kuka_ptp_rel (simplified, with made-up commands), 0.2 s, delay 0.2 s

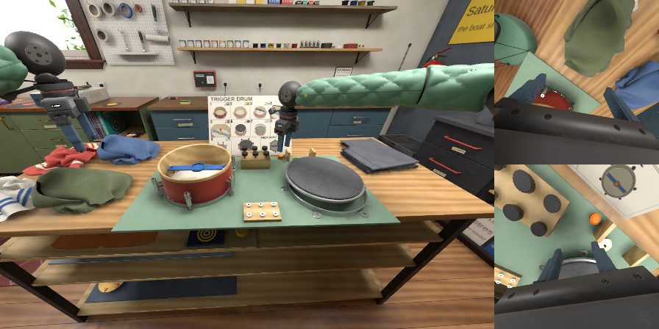R joints 116 37 -111 99 -71 82 4, 797 -142 106, 0 0 -100, 80 -60 0, 54. L joints 117 78 -92 114 106 -109 -20, 600 494 220, 0 0 -100, 87 50 0, 110. Torso joints 482. Base. Head 1 32. Camera 150 4 422, 84 1 -54, 2 -100 0

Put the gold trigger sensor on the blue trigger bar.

R: PTP_REL {A1 -0.60, A2 1.41, A3 -1.21, A4 -0.63, A5 -1.06, A6 -1.23, A7 0.57}
L: PTP_REL {A1 0.02, A2 0.03, A3 0.01, A4 -0.03, A5 0.02, A6 -0.03, A7 -0.05}
